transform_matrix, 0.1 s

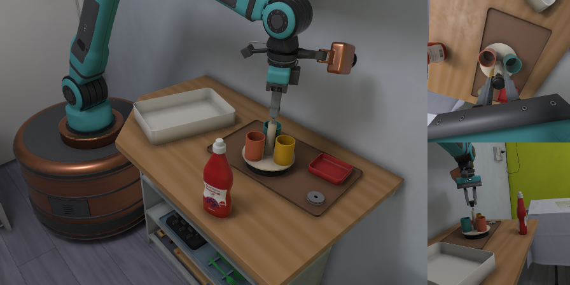R 868 169 849, 0 0 -100, -57 82 0, 24. Camera 1363 -460 1287, -62 54 -57, 65 76 2
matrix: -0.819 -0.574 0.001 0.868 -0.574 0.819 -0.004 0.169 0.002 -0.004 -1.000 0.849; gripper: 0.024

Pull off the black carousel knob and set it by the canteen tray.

matrix: -0.819 -0.574 -0.001 0.869 -0.574 0.819 -0.004 0.168 0.003 -0.002 -1.000 0.861; gripper: 0.016
